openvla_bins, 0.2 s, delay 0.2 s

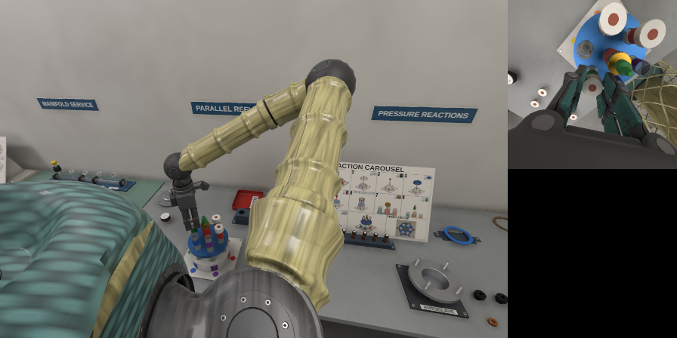R -222 187 846, 4 84 53, 31 50 -81, 27. Base. Camera 789, -4 -84 -54

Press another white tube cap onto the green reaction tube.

128 130 129 128 128 129 97 128 128 128
